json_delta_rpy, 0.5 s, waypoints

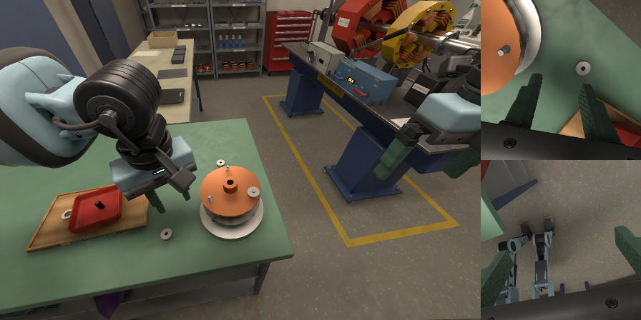R 376 -300 231, -1 0 -100, 0 -100 0, 110. L 389 124 145, 0 0 -100, -54 84 0, 40. Base. Camera 189 -3 449, 71 -2 -70, -3 -100 0

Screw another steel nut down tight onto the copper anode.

{"right": {"position": {"x": 0.2, "y": 0.0, "z": 0.7}, "rotation": {"roll": 0.0, "pitch": -0.1, "yaw": 0.0}}, "left": {"position": {"x": -10.0, "y": 47.8, "z": -84.2}, "rotation": {"roll": 0.1, "pitch": 0.5, "yaw": 56.5}}, "base": {"forward": -0.1, "left": 0.0, "turn_left": 0.0}}
